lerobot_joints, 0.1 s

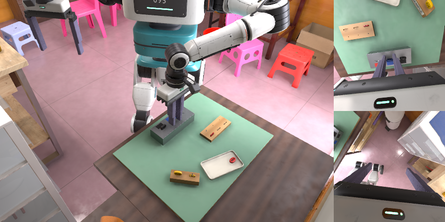R joints -24 129 40 108 -53 87 -141, 390 -297 270, 0 0 -100, 0 -100 0, 128. L joints 104 29 -112 98 -79 74 -58, 463 118 72, 0 0 -100, 84 -55 0, 24. Torso joints 303. Base. Camera 1078 211 728, -70 -14 -70, -19 98 0
{"right_j1.pos": -23.5, "right_j2.pos": 129.3, "right_j3.pos": 39.6, "right_j4.pos": 108.4, "right_j5.pos": -53.3, "right_j6.pos": 87.3, "right_j7.pos": -141.0, "right_grip.pos": 100, "left_j1.pos": 104.4, "left_j2.pos": 28.5, "left_j3.pos": -111.9, "left_j4.pos": 98.0, "left_j5.pos": -79.3, "left_j6.pos": 73.8, "left_j7.pos": -57.8, "left_grip.pos": 19, "t1.pos": 302.9, "forward.pos": 0.0, "left.pos": 0.0, "turn_left.pos": 0.0}

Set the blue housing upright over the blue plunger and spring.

{"right_j1.pos": -23.5, "right_j2.pos": 129.3, "right_j3.pos": 39.6, "right_j4.pos": 108.4, "right_j5.pos": -53.3, "right_j6.pos": 87.4, "right_j7.pos": -141.0, "right_grip.pos": 100, "left_j1.pos": 103.9, "left_j2.pos": 28.4, "left_j3.pos": -112.2, "left_j4.pos": 97.9, "left_j5.pos": -79.8, "left_j6.pos": 73.4, "left_j7.pos": -57.7, "left_grip.pos": 16, "t1.pos": 302.7, "forward.pos": 0.0, "left.pos": 0.0, "turn_left.pos": 0.0}
